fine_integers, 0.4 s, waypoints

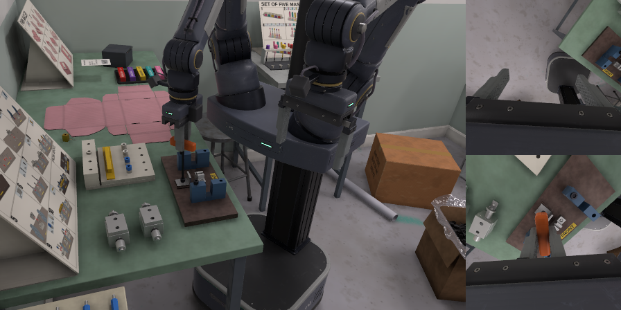R 422 -28 142, 0 0 -100, -96 -27 0, 17. L 433 318 287, 0 0 -100, 0 -100 0, 110. Base. Camera 995 594 633, -67 -53 -52, -66 75 7
42224,-2842,14175,24996,-19030,-7,1685,43319,31791,28692,31407,4,-34,11000,0,0,0

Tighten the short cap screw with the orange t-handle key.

42172,-2730,14454,19301,-24811,-21,39,43315,31818,28682,31410,2,-9,11000,-4,1,1
